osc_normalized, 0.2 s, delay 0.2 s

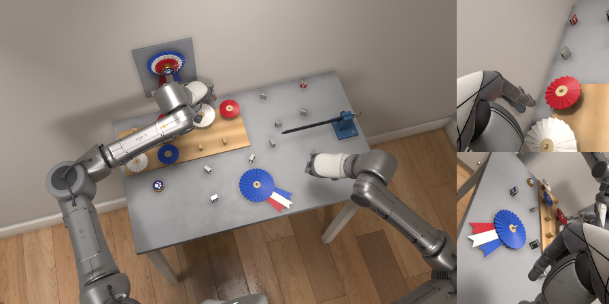R 575 -221 111, 33 1 -95, 7 100 4, 16, tips 15 28 134, 16 74 136, 7 47 80, -11 44 71. L 772 149 80, 0 0 -100, -89 45 0, 101, tips 9 8 134, 26 -109 136, 6 -110 135, -10 -43 71. Base. Camera 55 -11 1328, 42 5 -91, 9 -100 -1

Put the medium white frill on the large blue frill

[0.000, 0.000, 0.000, 0.000, 0.000, 0.000, 0.68, 0.000, 0.000, 0.000, 0.000, 0.000, 0.000, 0.000, 0.000, 0.000, 0.000, 0.000, 0.000, 0.000, 0.006, -0.060, 0.000, 0.000, 0.000, -0.96, 0.000, 0.000, 0.000, 0.000, 0.000, 0.000, 0.000, 0.000, 0.000, 0.000, 0.000, 0.000, 0.000, 0.000, 0.000]
